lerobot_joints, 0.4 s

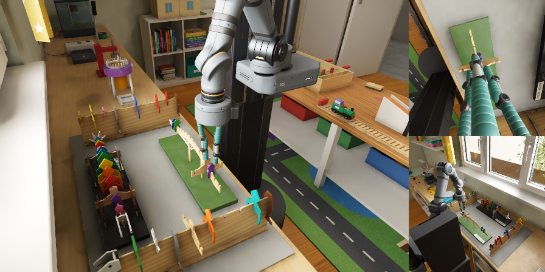R joints 48 15 30 124 -7 30 -101, 300 -393 178, 0 0 -100, 48 -88 0, 24. Torso joints 797. Base. Camera 898 -714 710, -74 37 -56, 44 90 0
{"j1.pos": 48.5, "j2.pos": 15.3, "j3.pos": 29.5, "j4.pos": 124.2, "j5.pos": -7.4, "j6.pos": 30.4, "j7.pos": -100.7, "grip.pos": 19, "t1.pos": 796.9, "forward.pos": 0.0, "left.pos": 0.0, "turn_left.pos": 0.0}

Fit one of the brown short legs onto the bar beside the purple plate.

{"j1.pos": 38.9, "j2.pos": 13.7, "j3.pos": 28.1, "j4.pos": 115.2, "j5.pos": -12.2, "j6.pos": 43.1, "j7.pos": -80.0, "grip.pos": 19, "t1.pos": 796.8, "forward.pos": 0.0, "left.pos": 0.0, "turn_left.pos": 0.0}
